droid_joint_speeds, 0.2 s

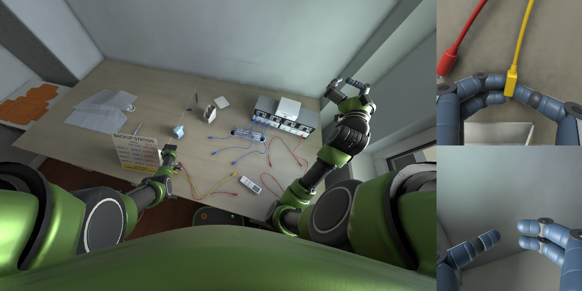R joints 35 0 140 0 -40 -90, 543 -436 1432, 99 9 14, -8 99 -11, 21, tips 0 -19 129, 12 18 130, -12 19 131. L joints 10 16 44 -19 -96 -20, 425 323 750, 1 6 -100, -96 27 0, 5, tips 0 12 129, 12 -11 130, -12 -10 130. Torso joints 788. Base. Head 0 62. Camera 98 0 1775, 47 0 -88, 0 -100 0

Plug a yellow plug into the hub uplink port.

[0.00, 0.00, 0.00, 0.01, 0.00, 0.00, 0.81, 0.000, -0.009, 0.000, 0.000, 0.010, 0.000, 0.000, 0.009, 0.000, 0.01, -0.16, 0.43, -0.01, -0.24, -0.09, 1.00, 0.000, 0.000, 0.000, 0.000, 0.000, 0.000, 0.000, 0.000, 0.000, 0.000, 0.000, 0.000, 0.00, 0.00, 0.00]
